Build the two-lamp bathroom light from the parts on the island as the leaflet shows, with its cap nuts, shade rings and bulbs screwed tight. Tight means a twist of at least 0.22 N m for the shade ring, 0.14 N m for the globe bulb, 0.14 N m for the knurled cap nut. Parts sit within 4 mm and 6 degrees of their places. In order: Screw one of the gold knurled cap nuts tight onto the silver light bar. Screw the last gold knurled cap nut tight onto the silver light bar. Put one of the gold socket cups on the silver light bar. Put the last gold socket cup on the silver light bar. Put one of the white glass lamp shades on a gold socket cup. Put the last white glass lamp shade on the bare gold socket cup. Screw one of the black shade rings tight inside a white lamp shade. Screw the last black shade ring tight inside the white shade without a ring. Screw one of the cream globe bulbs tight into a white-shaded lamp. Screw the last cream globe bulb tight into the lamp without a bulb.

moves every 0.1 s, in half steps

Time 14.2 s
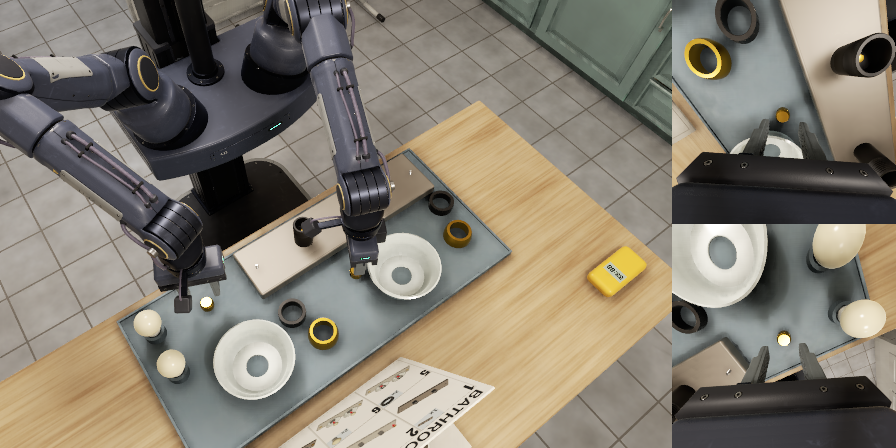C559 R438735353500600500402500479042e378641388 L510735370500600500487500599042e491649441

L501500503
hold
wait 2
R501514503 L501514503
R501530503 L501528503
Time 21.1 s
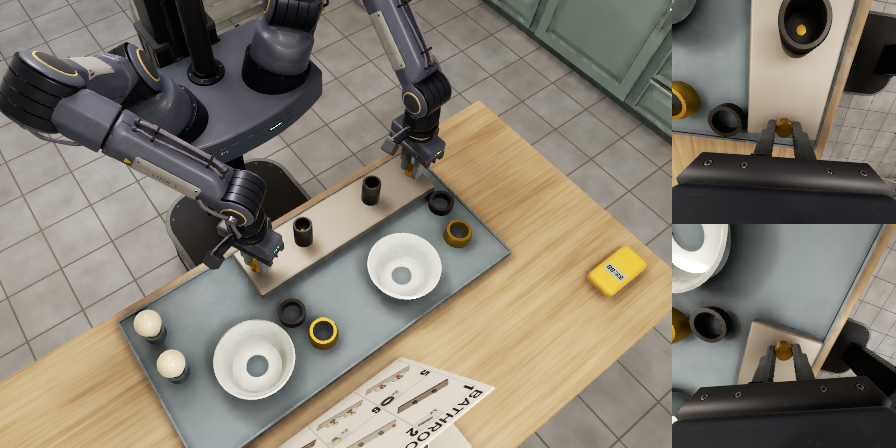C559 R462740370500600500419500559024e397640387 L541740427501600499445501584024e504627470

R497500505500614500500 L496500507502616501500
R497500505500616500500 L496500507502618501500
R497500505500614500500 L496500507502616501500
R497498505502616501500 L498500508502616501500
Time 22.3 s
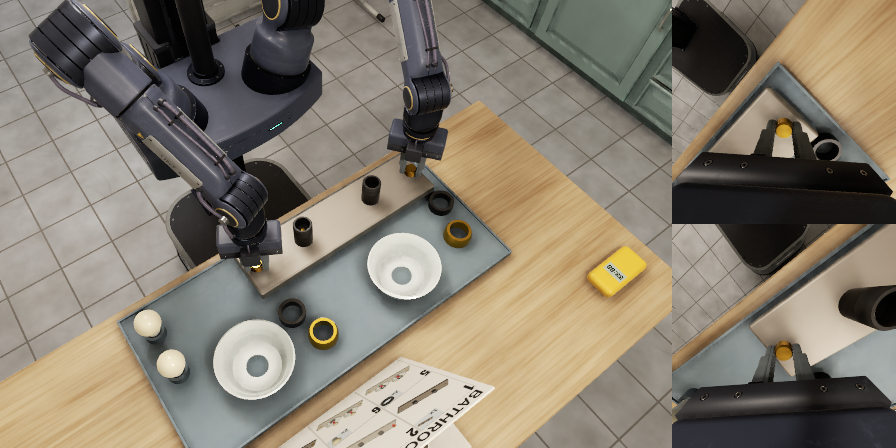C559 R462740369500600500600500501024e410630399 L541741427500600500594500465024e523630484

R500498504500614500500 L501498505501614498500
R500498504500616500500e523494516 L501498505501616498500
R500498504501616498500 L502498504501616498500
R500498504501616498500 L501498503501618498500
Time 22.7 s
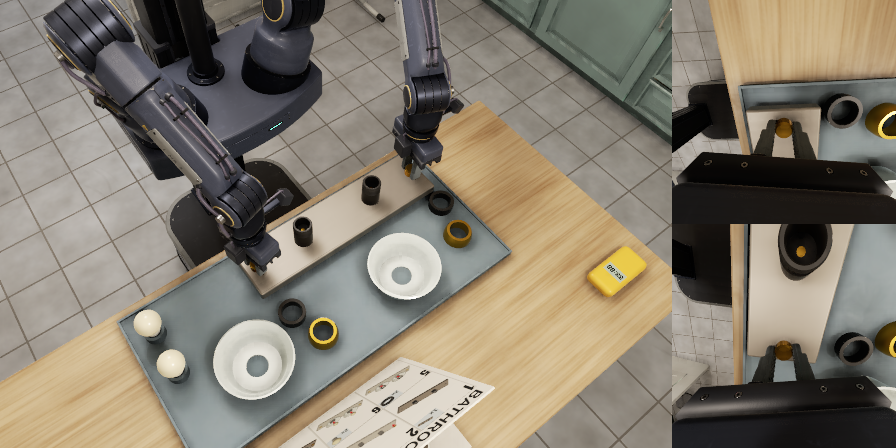C559 R461741370500600500568500427024e414628404 L541741427500600500538500407024e528633488

R500498504500616500500 L501498503501618498500
R500498504500616500500 L501498503500618500500
R500498504500614500500 L501498503500614500500
R500498504500616500500 L499498502500616500500
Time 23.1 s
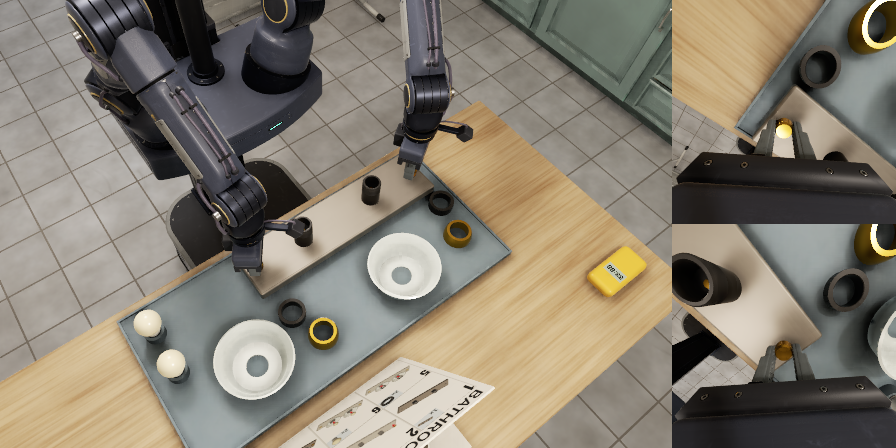C559 R461741370500600500490500401024e421627409 L541741427500600500455500411024e533636491

R500498504500614500500 L499498502500614500500
R500498504500614500500e556502543 L499498502500614500500
R500498504500608500514e573508556 L499498502500608500515
R499498502500568500509 L499498502498570499510
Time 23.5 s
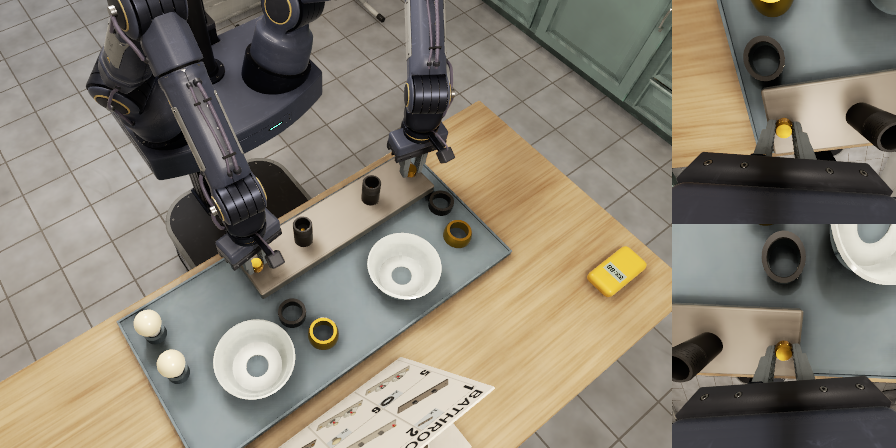C559 R461741370500600500423500436024e432627418 L541741427500600500405500467024e537640493

R499498502500524500500
L497498501500504500500
hold
hold
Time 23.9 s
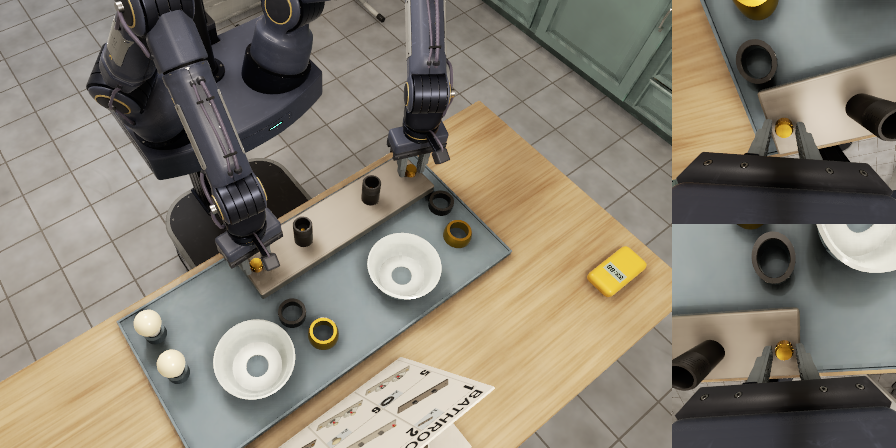C559 R461740370500600500420500439033e434627420 L541741427500600500404500472034e538640494

R497498501500492500500e509504505 L499498502500492500500
R497498501500454500500e505502503 L499498502500454500500
R499498502500412500500 L499498502500412500500
R498498499500390500500 L499498502500390500500
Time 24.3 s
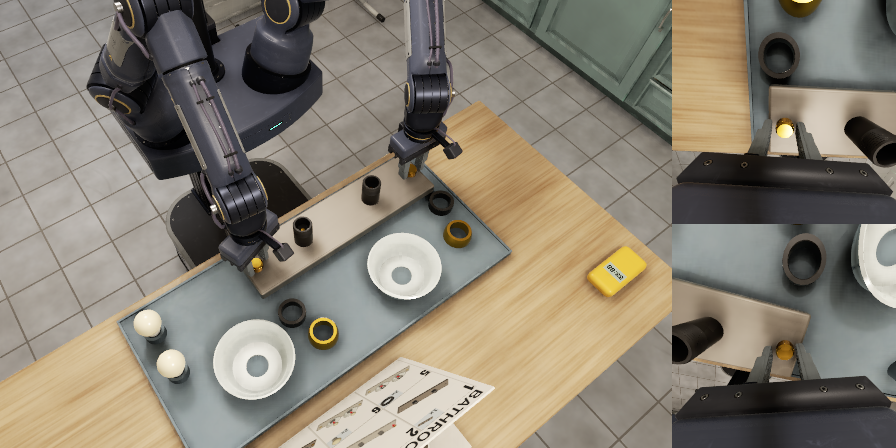C559 R461740370500600500452500412033e433627420 L541741427500600500423500436034e536639493

R498498499500384500500 L499498502500384500500
R500498500500384500500 L499498502501384498500
R500498500500386500500 L499498502501386498500
R500500500501384498500 L499498502500384500500
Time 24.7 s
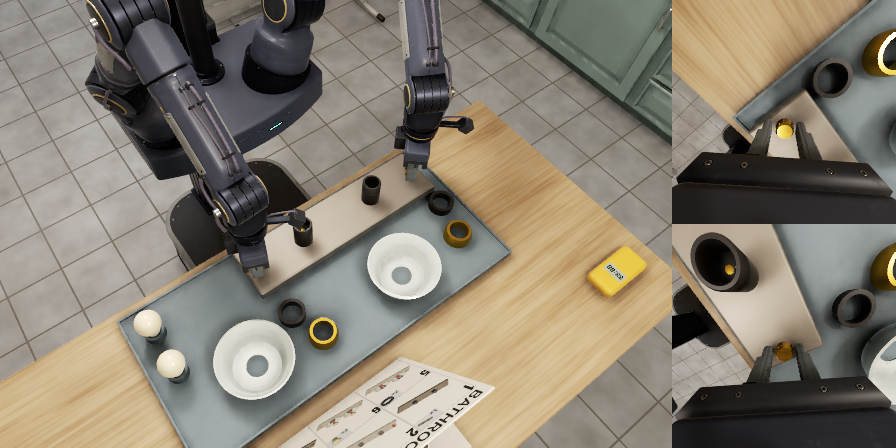C559 R462740370500600500533500406033e426627414 L541741428500600500497500400034e531635490

R499500502501388498500 L499498502500386500500
R499498502500386500500 L499498502500384500500
R499498502500384500500 L498498503500384500500
R499498502500386500500 L498498503500386500500
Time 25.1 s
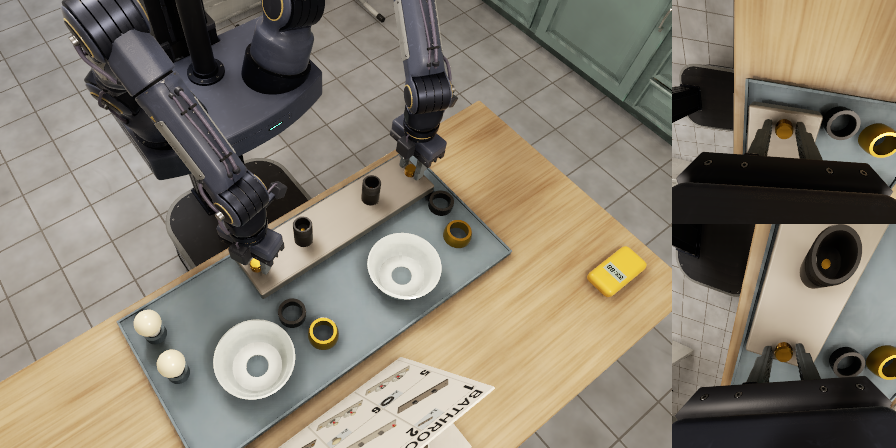C559 R462740370500600500592500460033e420627408 L541741428500600500571500430034e526632487

R499500502500386500500 L499498502500386500500
R498500503500384500500 L497498501500382500500
R498498503500384500500 L497498501500384500500
R499498502500384500500 L496498502500384500500
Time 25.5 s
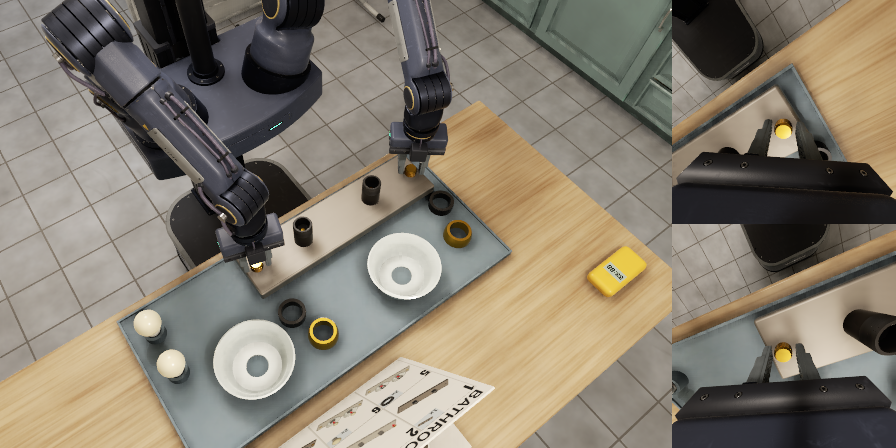C559 R462740370500600500590500543033e414629403 L541740428500600500600500507034e521630483

R499500502500388500500 L498500503500388500500
R499500502500386500500 L499500502500386500500
R498498503500382500500 L497500501500384500500
R499498502500382500500 L497498501500384500500
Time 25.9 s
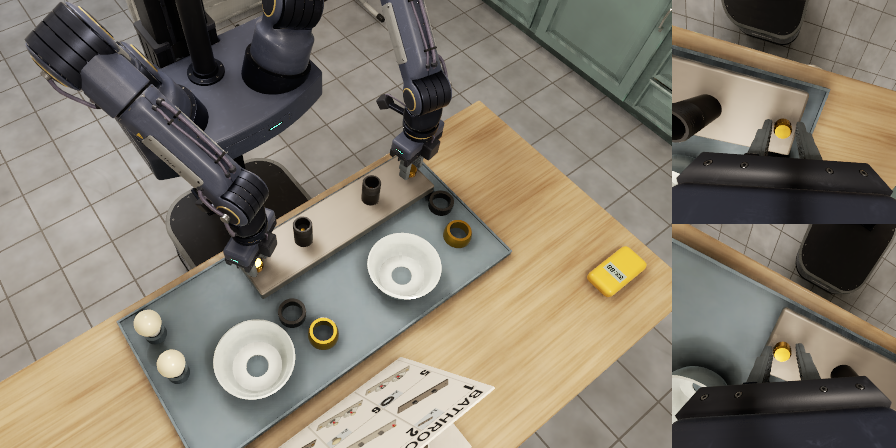C559 R462740370500600500529500596033e409631399 L541741428500600500562500579034e516628479

R497498501500386500500 L499498502500386500500
R497498501500388500500 L499498502500386500500
R499500502500386500500 L497498501500386500500
R499500502500384500500 L497498501500386500500
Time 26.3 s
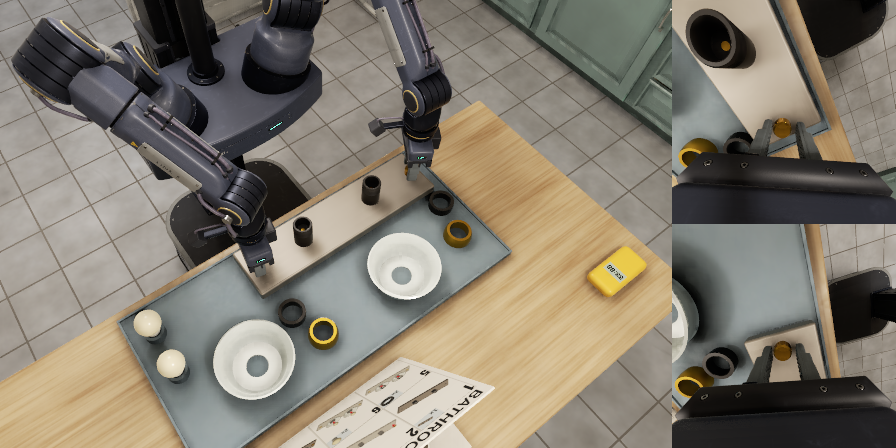C559 R462740370500600500449500586033e404633394 L540740428500600500483500599034e509627475

R499500502500386500500 L500500500500386500500
R499498502500388500500 L500500500500386500500
R499498502500384500500 L499500502500384500500
R499498502500386500500e477522477 L499498502498386499500
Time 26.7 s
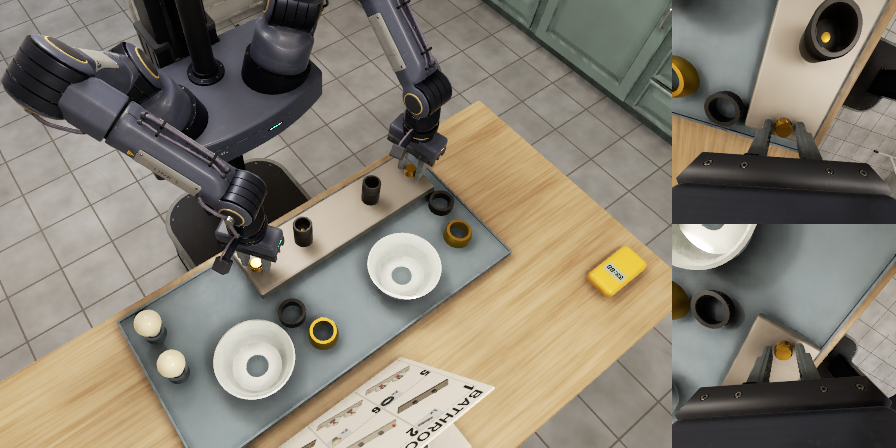C559 R462740370500600500402500521033e400637390 L541741428500600500416500555034e502627469

R499498502500384500500 L501498503500384500500
R499500502500384500500 L501498503500384500500
R500500500500384500500e478528475 L499498502500384500500
R501498503501384498500 L498500503500386500500
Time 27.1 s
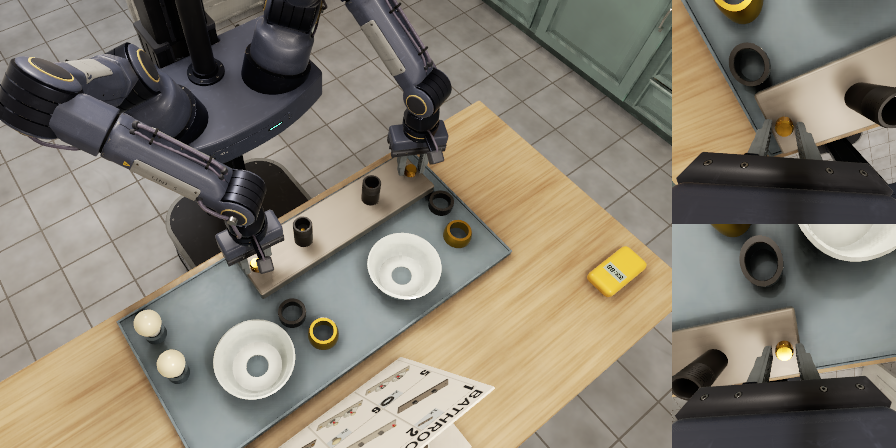C559 R462740370500600500419500441033e396642385 L541740428500600500404500473034e494629463

R499498502501392498500 L499500502500394500500
R499498502500434500500 L499498502500434500500
R501500503500474500500 L499498502500474500500
hold
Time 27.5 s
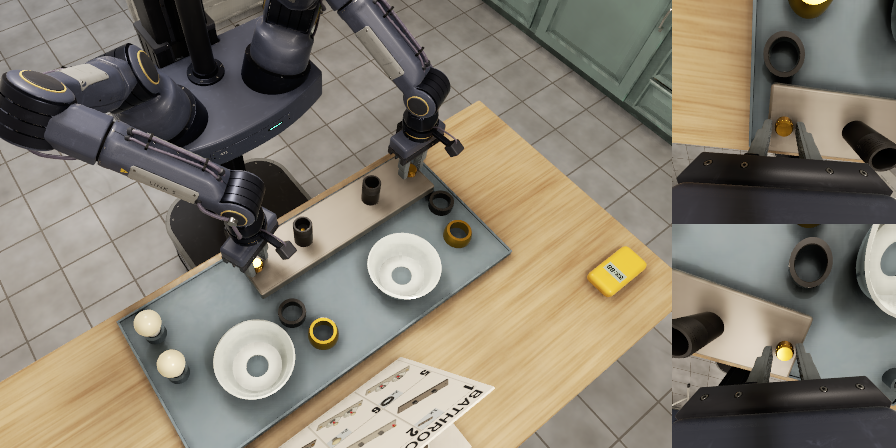C559 R462740370500600500449500414033e393645383 L540740428500600500422500437034e489631458

R499498502498500499484 L501500503501502498484
hold
L501498503500500500500
hold
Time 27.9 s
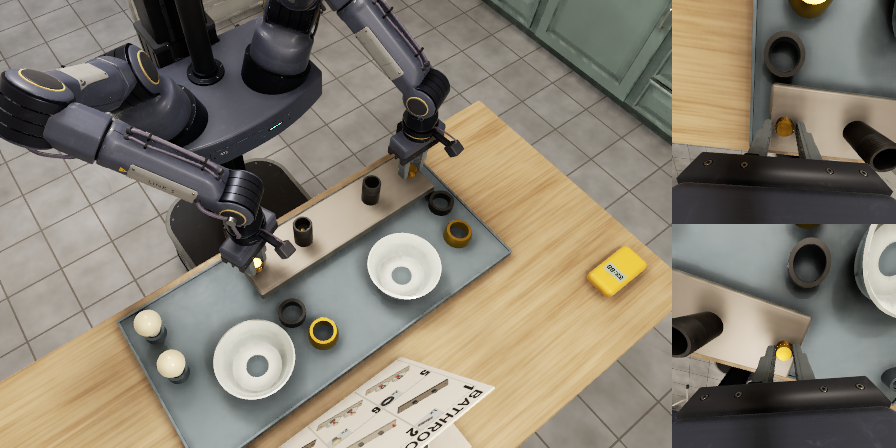C559 R461740370500600500449500414024e393645383 L541740428500600500422500438034e489631458

hold
L499500502
R501500503500500500492
hold
hold
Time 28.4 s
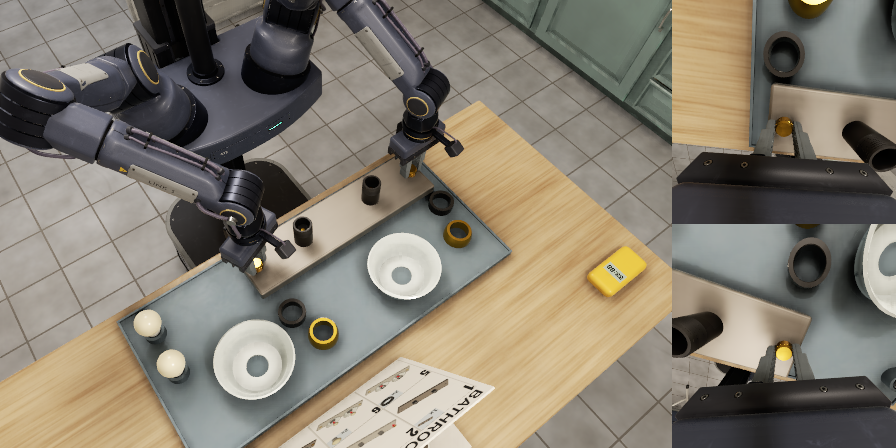C559 R461740370500600500449500414023e393645383 L541740427500600500422500438024e489631458

hold
R501500503500546500500 L501500503500546500490
R501500503500592500500 L501500503500592500500
R501500503500614500500 L501500503500614500500
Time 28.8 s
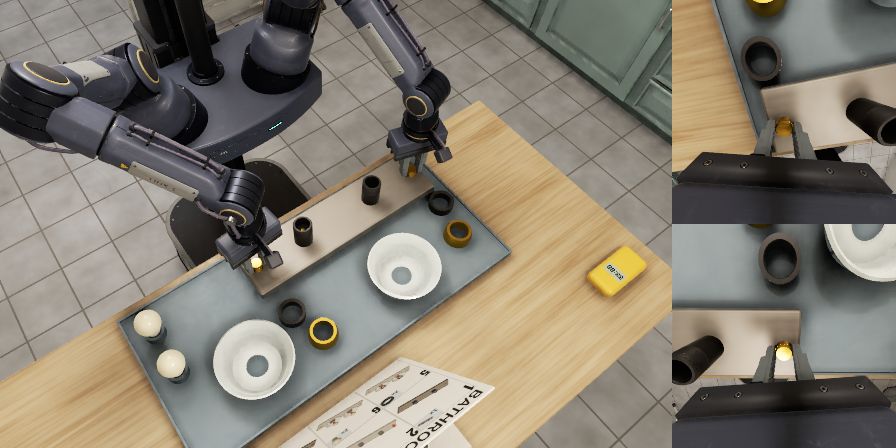C559 R461740370500600500419500442023e395643385 L541740428500600500403500475024e492629461

R501500503500614500500 L501500503500614500500
R501500503500616500500e516486512 L499500502500616500500
R501500503500614500500 L499500502500614500500
R499500502500614500500 L499500502499614502500
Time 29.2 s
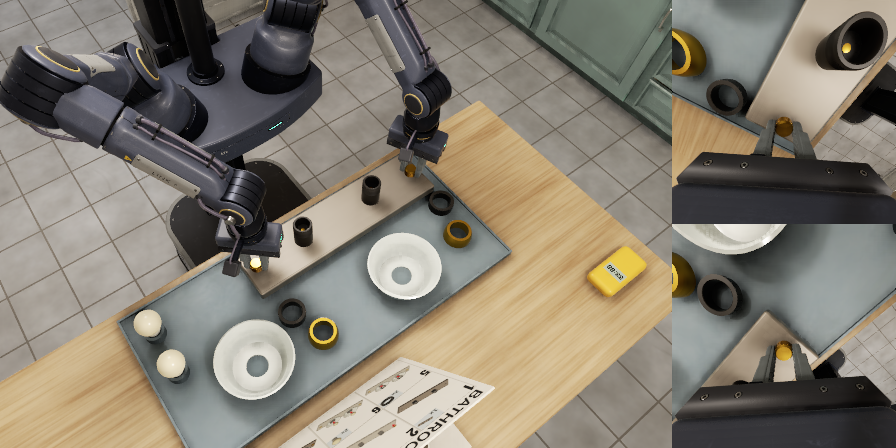C559 R462740370500600500402500522023e398639388 L541740428500600500417500556024e500627467

R499500502500614500500 L498502503499612502500
R498500503500616500500 L498500503500614500500
R498500503500614500500 L498500503500614500500
R498500503500616500500 L496500502500616500500
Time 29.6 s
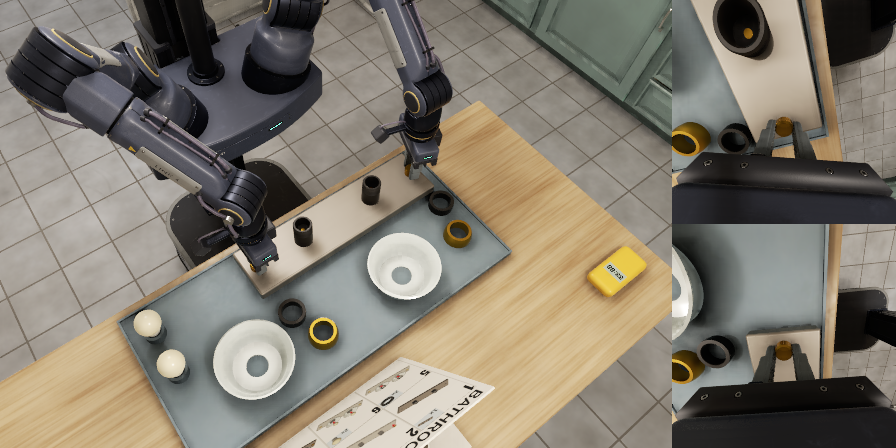C559 R462740370500600500450500586023e402635392 L541740427500600500484500599024e508627473

R498500503500616500500 L495500504500614500500
R498500503500618500500 L497500505502616501500
R497500505502616501500 L497500505502616501500
R497500505502616501500 L497500505502616501500
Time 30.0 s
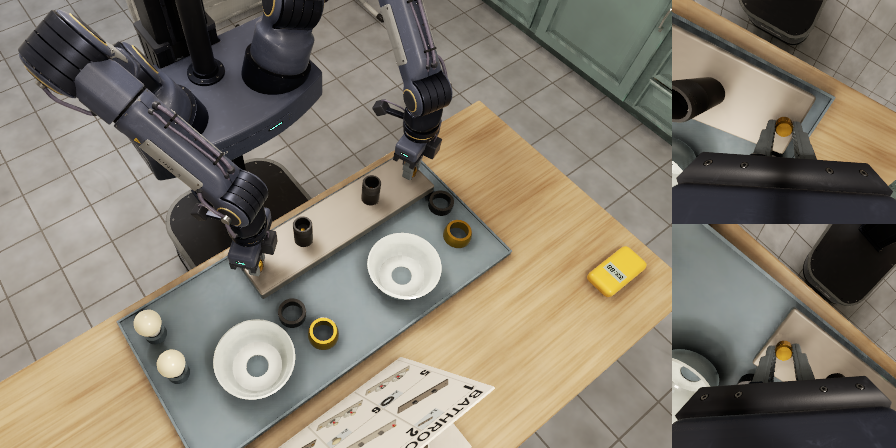C559 R462740370500600500532500595023e407632396 L541741427500600500563500577024e514628478

R497500505500616500500 L497500505502616501500
R497500505500614500500 L497500505502614501500
R497500505502614501500 L498500508502612501500
R499500506502612501500 L499500506500612500500
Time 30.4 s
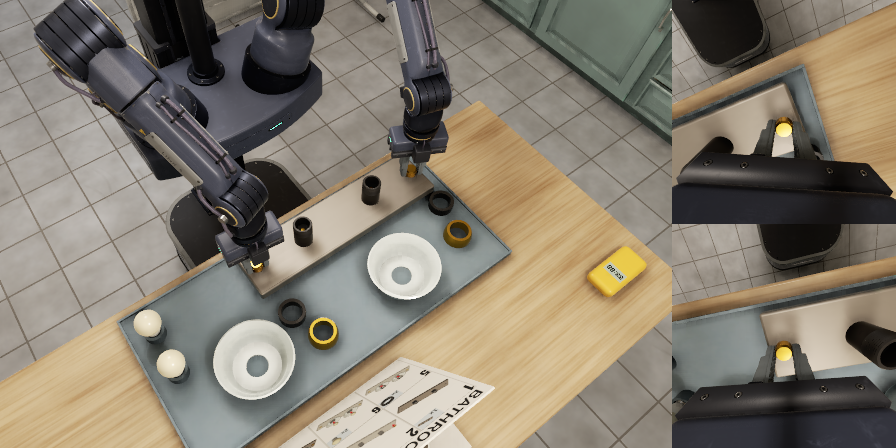C559 R462740370500600500591500541023e412629401 L541741427500600500600500505024e520629482

R499500506500614500500 L499500506501614498500
R499500506500614500500 L499500506501616498500
R499500506501616498500 L499500506503616499500
R499500506503614499500e525498517 L500500507503614499500
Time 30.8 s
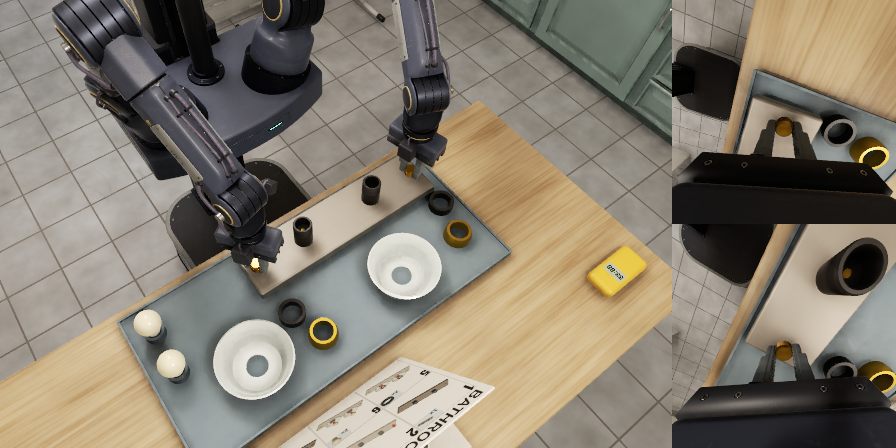C559 R462740370500600500591499459023e417627406 L541741427500600500571500429024e525632486

R499500506502616501500 L500500507500614500500
R499500506500614500500 L501500505500614500500
R500500504500614500500 L501500505501614498500
R500500504500616500500 L501500505501616498500
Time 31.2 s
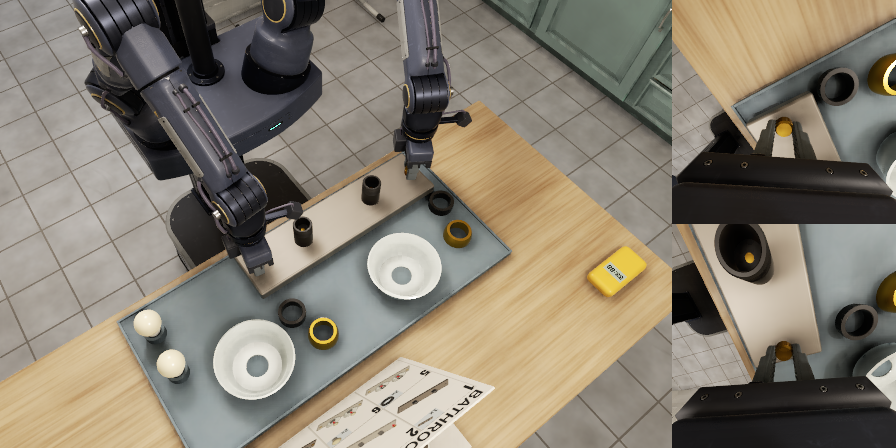C559 R461740370500600500533500405023e423627411 L540741427500600500496500400024e530635489

R500500504500616500500 L501500505501616498500
R500500504502616501500 L502500504500616500500
R500500504502616501500e536504522 L501500503500614500500
R500502504500616500500e547508531 L501500503500616500500
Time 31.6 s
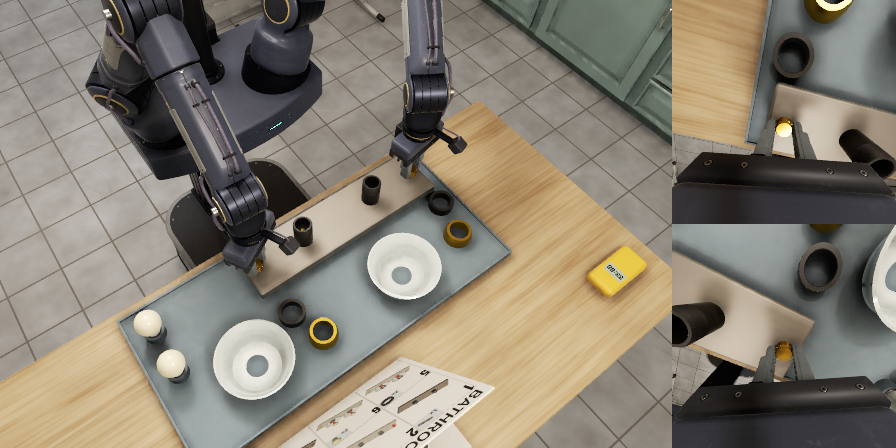C559 R461740370500600500451500413023e430627417 L541741428500600500423500436024e535638492

R500502504500606500514e565516547 L501500503500606500514
R500500504500568500510 L501500503500570500509
R501500503500526500500
hold
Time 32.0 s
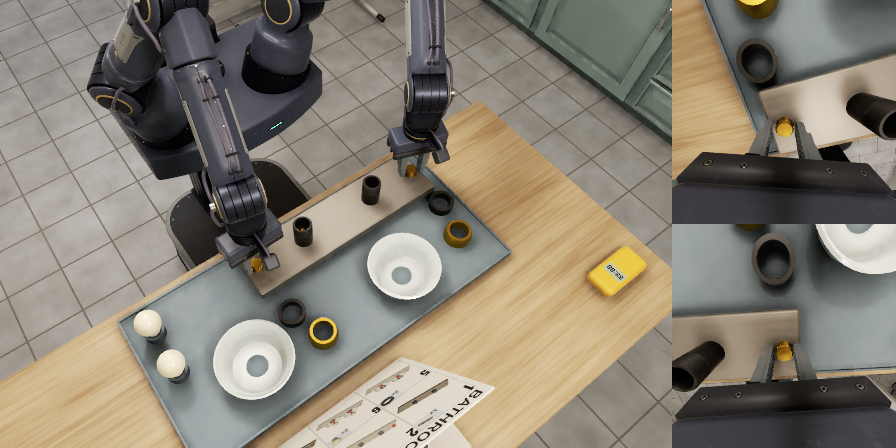C559 R462741370500600500420500440033e438629423 L541741428500600500404500472033e538640494

hold
hold
R497500501500492500500e508504502 L497500501500492500500
R497500501500454500500e506504501 L497498501500454500500
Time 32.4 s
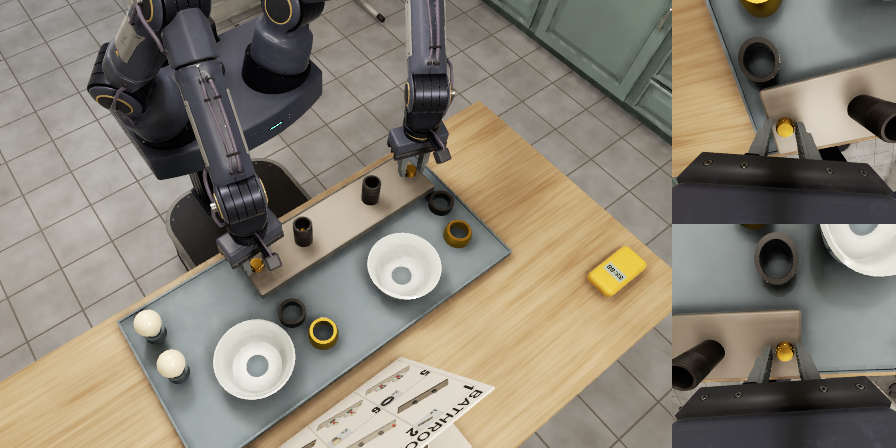C559 R462741370500600500424500435033e439629424 L541741428500600500406500467033e538640494

R499498502500412500500 L497498501500412500500
R499498502500390500500 L497496501500390500500
R497498501500388500500 L497498501500388500500
R497498501500386500500 L497498501501386498500
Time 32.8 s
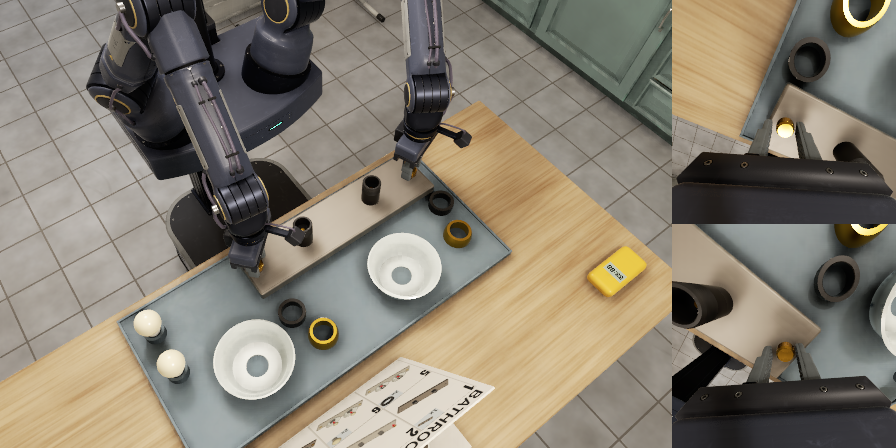C559 R462741370500600500491500400033e434628420 L541741428500600500456500410033e534637492

R497498501500384500500 L497498501501384498500
R497498501500384500500 L499498502500384500500
R499498502501384498500 L499498502500384500500
R499498502500386500500 L499498502500386500500
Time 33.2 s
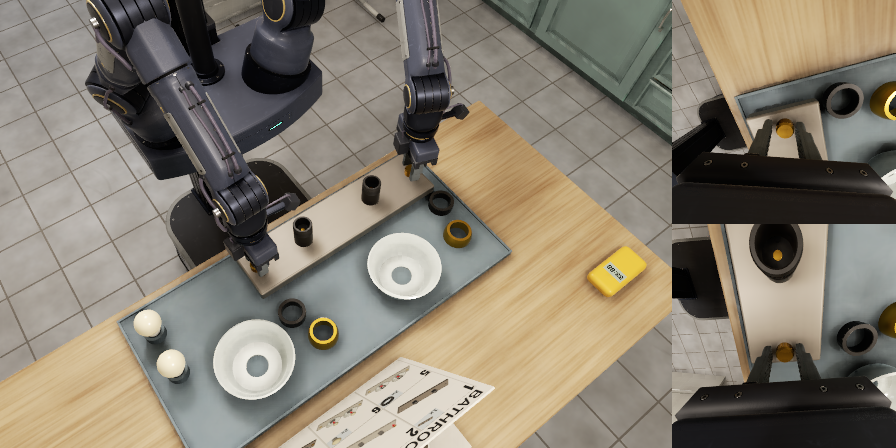C559 R462741370500600500568500427033e426627414 L541741428500600500537500407033e529634488

R497498501500386500500 L497498501500386500500
R499500502500386500500 L497500501500384500500
R497500501500384500500 L497500501500384500500
R499500502500384500500 L499498502500384500500
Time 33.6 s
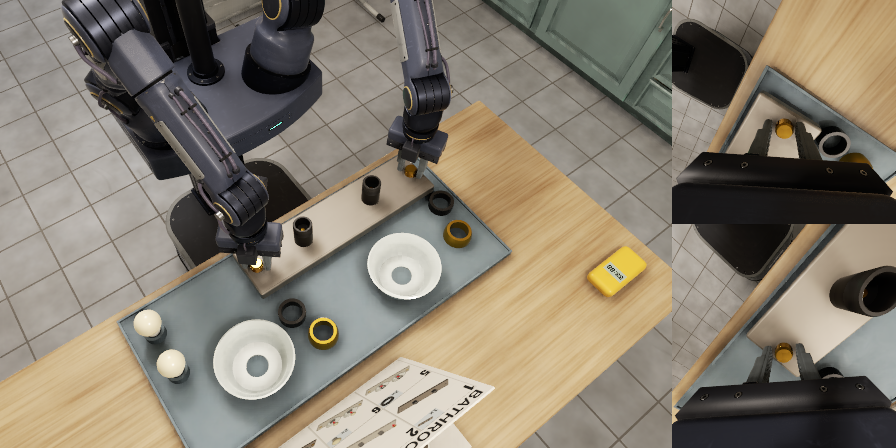C559 R462741370500600500600500502033e420627408 L541741428500600500594500466033e524631485

R499498502500384500500 L499498502500384500500
R499498502500386500500 L499498502500386500500
R497498501500386500500 L499498502500386500500
R497498501500386500500 L499498502500386500500
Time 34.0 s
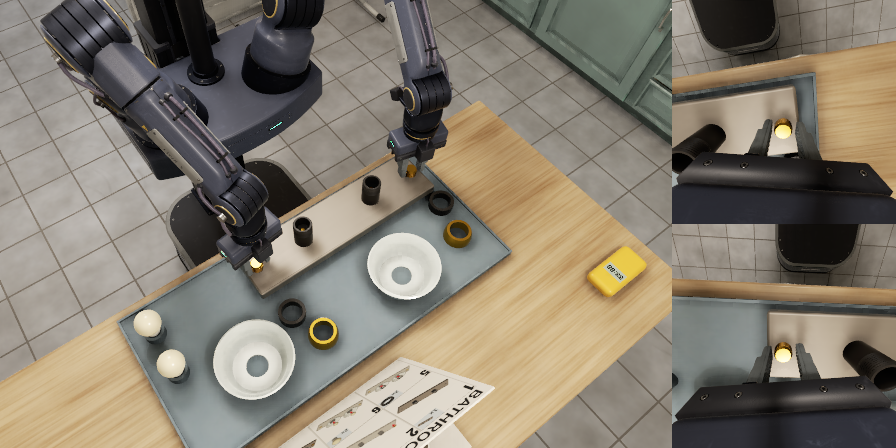C559 R462741370500600500573500569033e414629403 L541741428500600500593500538033e518629481

R499498502500388500500 L497500501500388500500
R499500502500386500500 L497500501500386500500
R499500502500384500500 L499498502500384500500
R499500502500386500500 L499498502500386500500
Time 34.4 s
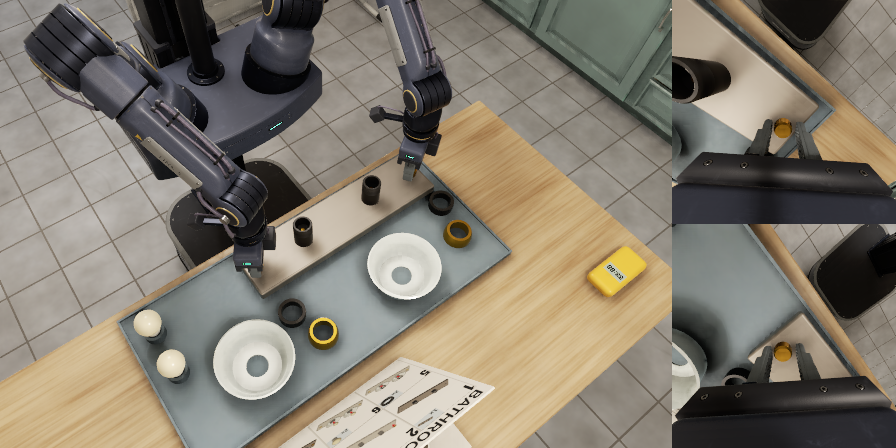C559 R462741370500600500489500599033e409631398 L541741428500600500525500597033e513627477

R499498502500386500500 L499498502500386500500
R499498502500384500500 L499500502500384500500
R499498502500384500500 L499498502500384500500
R499500502500384500500 L499498502500384500500
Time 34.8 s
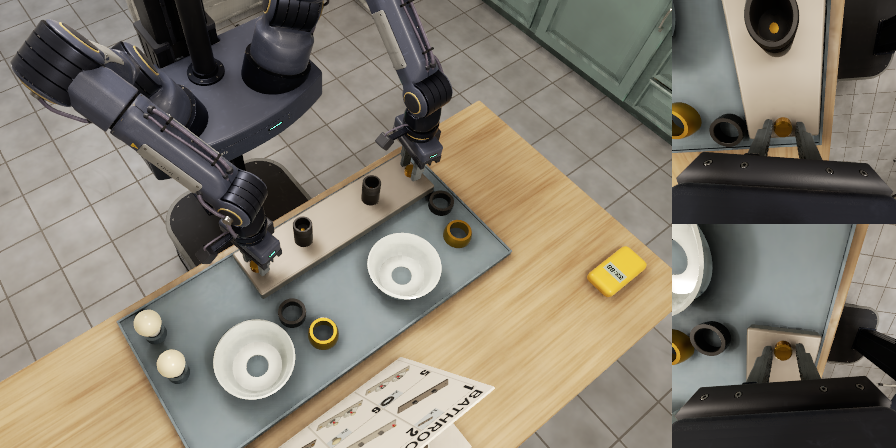C559 R462740370500600500419499559033e404634394 L541741428500600500445500584033e506627472

R499500502498384499500 L499498502500384500500
R499500502498384499500 L499500502498386499500
R499498502500384500500 L499500502500384500500e468506471
R499498502500388500500 L499498502500386500500
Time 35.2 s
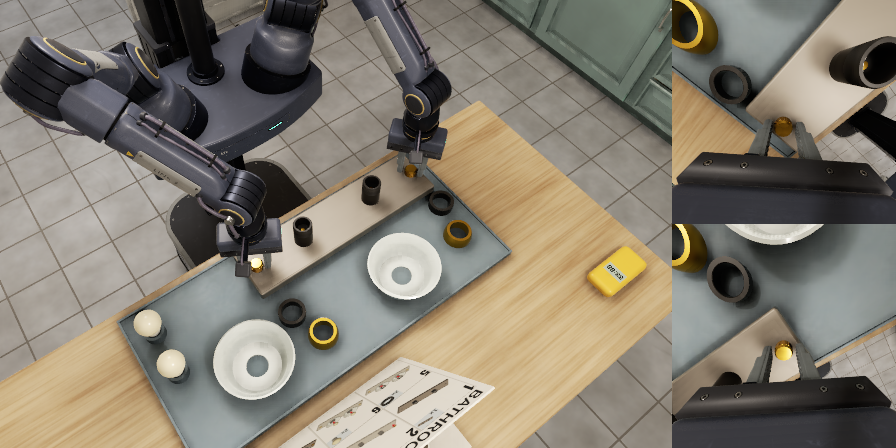C559 R462740370500600500402500479033e400637390 L541741428500600500401500515033e499627466

R499498502500384500500e476526474 L500498500500384500500
R499500502500386500500 L499500502500388500500
R500500500500392500500 L499500502500392500500
R501498503500434500500 L501498503501434498500
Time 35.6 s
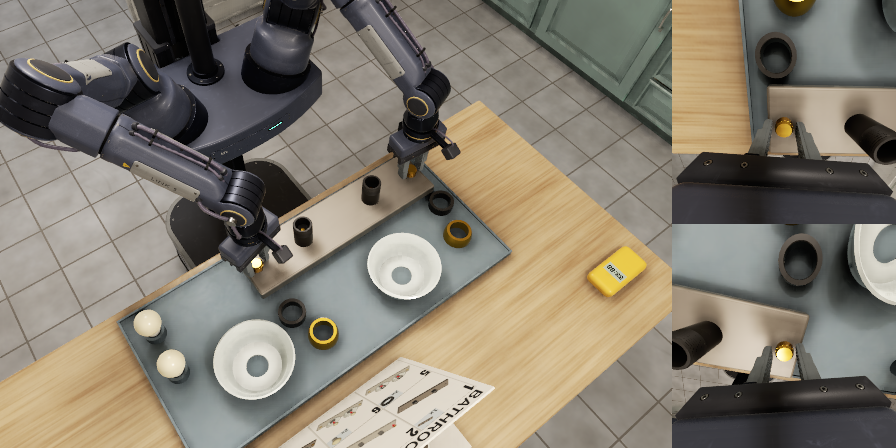C559 R462741370500600500440500420033e396642385 L541741427500600500415500447033e491630459

R499498502 L501498503501476498500
R499498502500496500500 L499500502500496500500
R499498502500500500484 L499500502500500500484
R501498503
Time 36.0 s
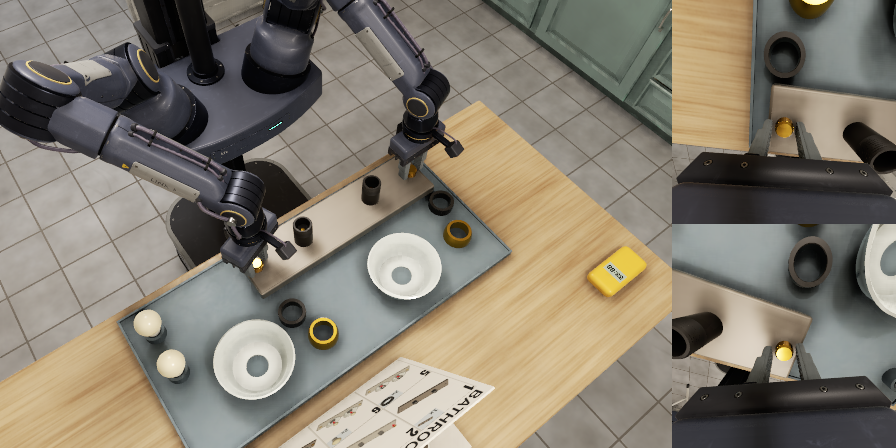C559 R461741370500600500449500414033e395642385 L541741427500600500422500438033e490631458

hold
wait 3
L500498504500500500492
R501498503501500498490
hold
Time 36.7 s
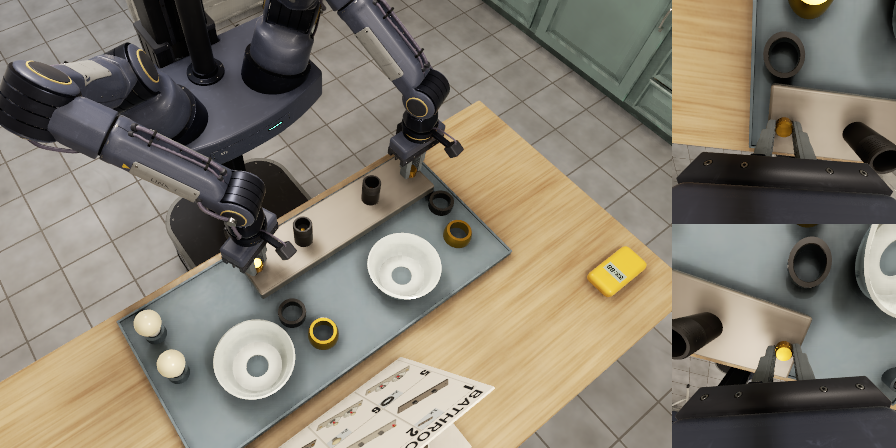C559 R461741370500600500449500414024e395642385 L541741427501600500422501438024e489630458

hold
hold
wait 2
R501500503500546500500 L500500504500546500500
R501500503500592500500 L500500504500592500500
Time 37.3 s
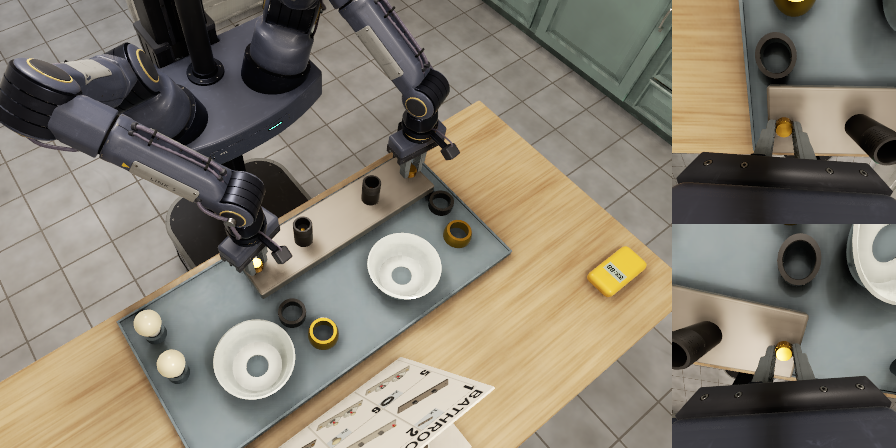C559 R461741370500600500432500427024e396642385 L541741427501600500410501456024e490630459

R501500503500614500500 L500500504499614502500
R501500503500614500500 L500500504501616503500
R501500503500612500500 L498500503502614501500
R501500503500616500500 L498500503500618500500
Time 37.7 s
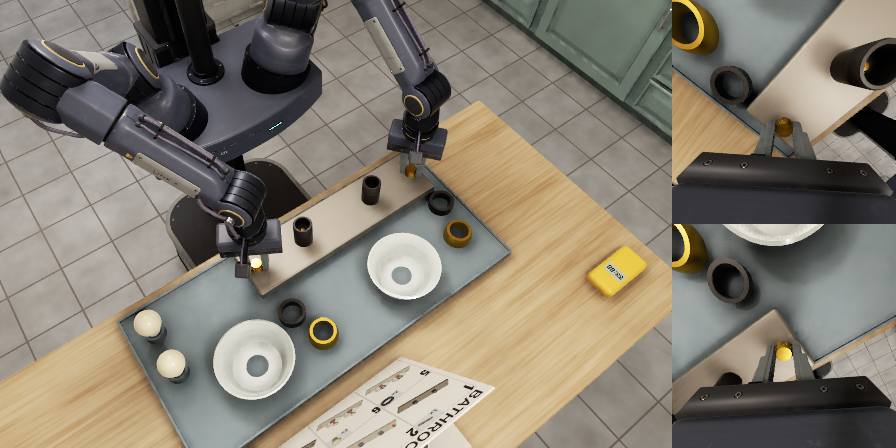C559 R462741370500600500400500500024e400638389 L541741427501600500407501535023e498628465

R499500502500616500500 L498500503499616502500
R498500503500618500500 L498500503499618502500
R498500503500614500500 L498500503500614500500
R498500503500616500500e519490514 L498500503500618500500
